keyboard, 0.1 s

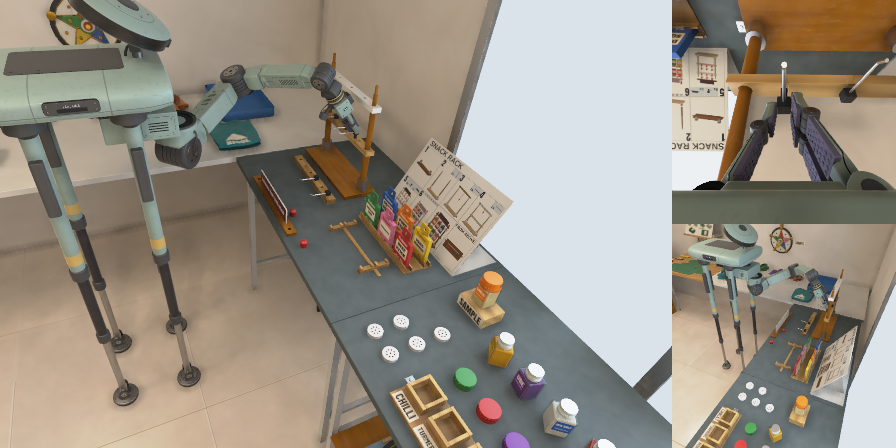R 133 717 1477, 52 82 25, -44 1 90, 17. Base. Camera 1772, 6 62 78, 100 -9 0

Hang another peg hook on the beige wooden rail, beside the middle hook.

> d4 f2 w2 x17
